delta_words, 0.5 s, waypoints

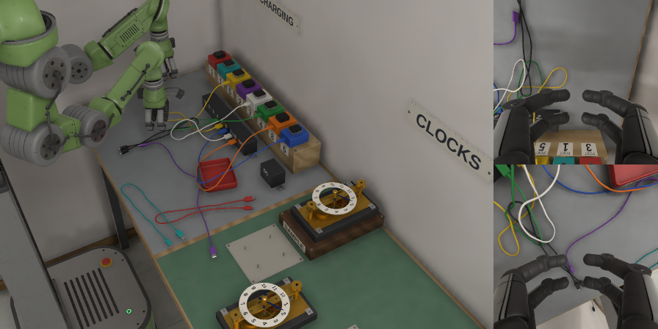R -284 1061 1342, -1 100 0, -4 0 -100, 20, tips 18 -18 130, 18 18 131, -18 18 131, -18 -18 131. L -289 1027 1567, 0 100 0, -49 0 87, 15, tips 18 16 131, 18 -16 131, -18 -16 130, -18 16 130. Base. Camera 1966, 0 68 74, 100 1 0

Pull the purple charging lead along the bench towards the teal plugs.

R right 30 down 52 near 34 cw 50 open 1t500501500i500500500m500500500r500500500 L right 1t500500500i500500500m500500500r500500500 B500499500
